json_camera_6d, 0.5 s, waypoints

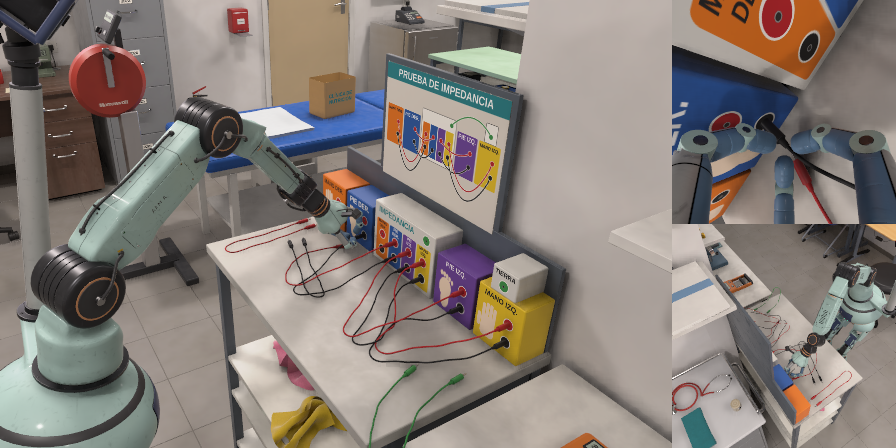R 48 36 1591, 57 51 65, -64 77 -4, 16, tips 0 -17 133, 14 8 133, -14 8 133. Camera 1677, 1 -88 -47
{"arm": {"position": [0.048, 0.036, 1.591], "rotation": [0.515, 0.395, -0.760, -0.640, 0.767, -0.035], "gripper": 0.016, "thumb": [0.000, -0.017, 0.133], "index": [0.014, 0.008, 0.133], "middle": [-0.014, 0.008, 0.133]}}

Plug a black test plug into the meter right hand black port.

{"arm": {"position": [0.021, 0.025, 1.567], "rotation": [0.515, 0.395, -0.761, -0.640, 0.767, -0.035], "gripper": 0.016, "thumb": [0.000, -0.016, 0.133], "index": [0.014, 0.008, 0.132], "middle": [-0.014, 0.008, 0.133]}}
